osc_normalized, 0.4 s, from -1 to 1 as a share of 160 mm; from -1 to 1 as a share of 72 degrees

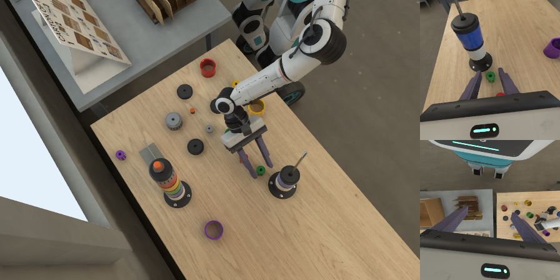R 300 53 482, 0 0 -100, 0 100 0, 128. L 412 620 41, -12 70 -70, 99 17 0, 50. Base. Camera 632 824 1132, -10 -31 -94, -91 41 -4

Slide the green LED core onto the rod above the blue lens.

[0.000, 0.000, 0.000, 0.000, 0.000, 0.000, -1.00, -0.005, 0.017, -0.101, -0.001, -0.005, 0.003, 0.65, 0.000, 0.000, 0.000]
